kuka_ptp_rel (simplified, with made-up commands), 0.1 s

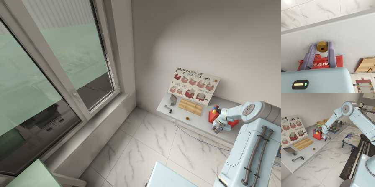R joints 13 59 4 85 -17 42 -17, 638 -110 13, 0 0 -100, 1 100 0, 33. Torso joints 575. Base. Camera 12 226 749, 64 37 -67, 50 -87 0

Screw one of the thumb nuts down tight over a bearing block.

PTP_REL {A1 0.02, A2 0.04, A3 0.02, A4 -0.05, A5 0.00, A6 0.03, A7 -0.03}
GRIP(0.4)
